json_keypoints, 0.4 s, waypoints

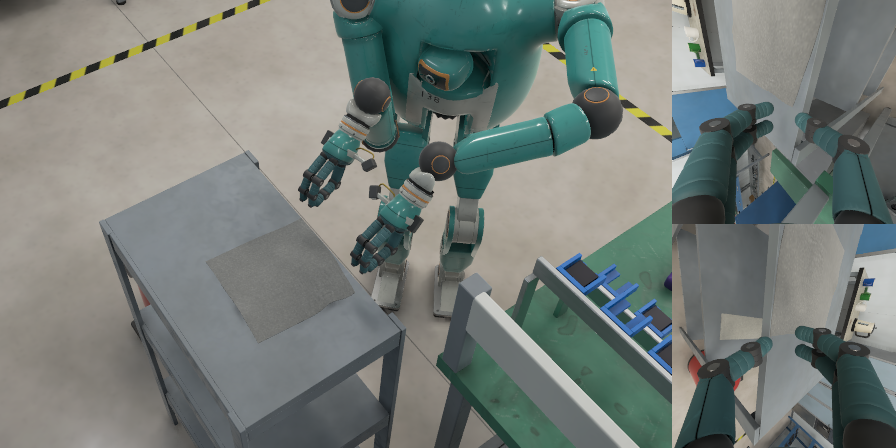R 486 -249 953, 63 -39 -67, 59 -33 74, 25, tips 0 -22 146, 12 20 146, -12 20 146. L 630 -120 954, 57 -46 -68, -53 43 -73, 23, tips 0 21 146, 12 -19 147, -12 -20 147. Camera 1505 -39 2152, -62 -10 -78, -17 99 1
{"right": {"points": [411.1, -201.9, 1034.1, 473.4, -241.2, 936.8, 499.5, -256.1, 969.8], "thumb": [0.0, -21.6, 145.5], "index": [11.5, 20.2, 146.4], "middle": [-11.5, 20.0, 146.4]}, "left": {"points": [561.7, -65.4, 1036.0, 618.8, -110.7, 938.2, 641.7, -129.6, 970.0], "thumb": [0.0, 21.1, 145.5], "index": [11.5, -19.3, 146.7], "middle": [-11.5, -19.6, 146.6]}}

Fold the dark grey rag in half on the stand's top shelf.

{"right": {"points": [432.4, -223.4, 982.9, 485.2, -255.2, 874.1, 527.6, -279.8, 924.5], "thumb": [0.0, -34.4, 145.4], "index": [11.5, 33.3, 146.3], "middle": [-11.5, 33.1, 146.4]}, "left": {"points": [576.2, -88.3, 980.4, 616.4, -120.3, 862.1, 668.3, -162.6, 929.2], "thumb": [0.0, 46.1, 145.5], "index": [11.5, -44.3, 146.7], "middle": [-11.5, -44.6, 146.6]}}
